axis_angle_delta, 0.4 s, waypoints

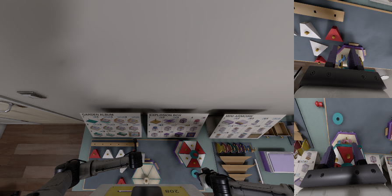R 22 -337 214, 0 0 -100, -25 97 0, 48. L 115 64 142, 0 1 -100, -3 -100 -1, 32. Base. Head 0 69. Camera 216 0 995, 36 0 -93, 0 -100 0

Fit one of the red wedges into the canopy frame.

right position: 0.0 0.0 0.0
left position: 0.0 3.9 -6.5; rotation: -0.40 -0.78 0.48 0.3
base: 0.0 0.0 0.0
